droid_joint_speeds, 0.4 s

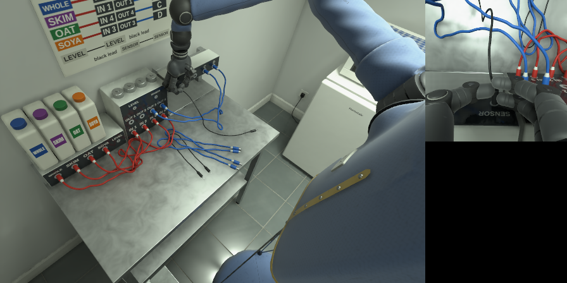R joints 104 39 -116 95 -71 7 65, 829 -270 175, 5 0 -100, 16 99 1, 0, tips 0 -14 159, 15 2 158, -15 12 161. Torso joints 799. Base. Camera 244 391 898, 31 -55 -77, -80 -59 10

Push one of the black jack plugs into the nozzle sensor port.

[0.00, -0.02, -0.02, -0.04, 0.02, 0.02, -0.02, 1.00, 0.000, 0.000, 0.000, 0.000, 0.000, 0.000, 0.000, 0.000, 0.000, 0.002, 0.000, 0.000, 0.000]
